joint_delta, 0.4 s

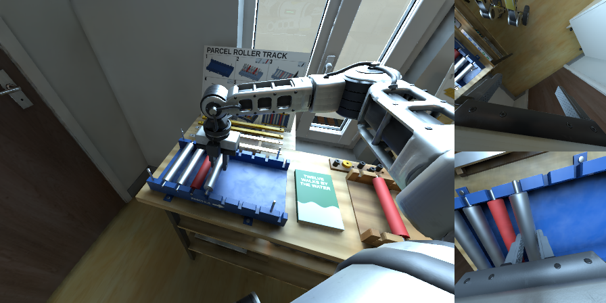R joints 87 37 -97 99 -93 82 102, 448 -146 57, -1 0 -100, -64 -77 1, 27. L joints 152 62 -123 102 -60 108 -143, 360 330 340, 0 0 -100, 0 100 0, 110. Torso joints 419. Base. Head -23 44. Camera 116 -32 447, 67 -28 -69, -39 -92 0

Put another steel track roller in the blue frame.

R485494477491483469500473 L499501499502499499500500 T501 B500500500 E500500
